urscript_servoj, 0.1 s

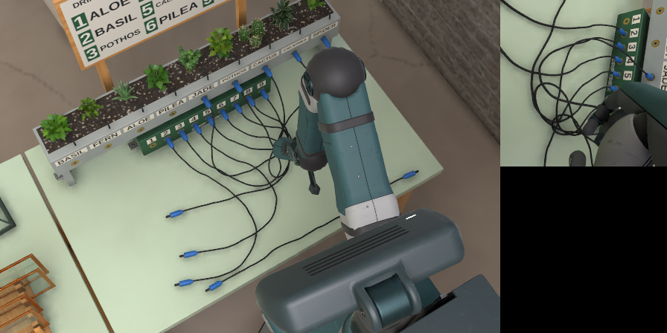R joints 12 48 133 -35 -68, 459 -114 140, 13 -60 -79, 73 60 -33, 13, tips 17 27 106, 17 66 107, 6 44 74. Torso joints 781. Base. Camera -135 363 1684, 36 -20 -91, -50 -87 -1
servoj([0.2164, 0.8334, 2.3271, -0.6085, -1.1809])
rq_move(221)
set_thumb([0.017, 0.027, 0.106])
set_index([0.017, 0.066, 0.107])
set_middle([0.006, 0.044, 0.074])
set_torso([0.781])
set_base([0.000, 0.000, 0.0000])

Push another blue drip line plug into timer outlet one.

servoj([0.3845, 0.8711, 2.3713, -0.7448, -1.1182])
rq_move(220)
set_thumb([0.018, 0.027, 0.107])
set_index([0.017, 0.067, 0.108])
set_middle([0.007, 0.044, 0.074])
set_base([0.000, 0.000, -0.0003])
